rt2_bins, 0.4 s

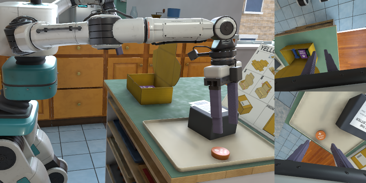R 605 -539 104, 12 -17 -98, 82 57 0, 81. L 423 176 155, 25 -23 -94, -1 97 -24, 30. Base. Camera 187 -1207 433, 22 92 -32, 97 -22 6

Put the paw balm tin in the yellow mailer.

0 127 128 84 128 128 128 93 128 128 128 128 128 128 196 128 128 128
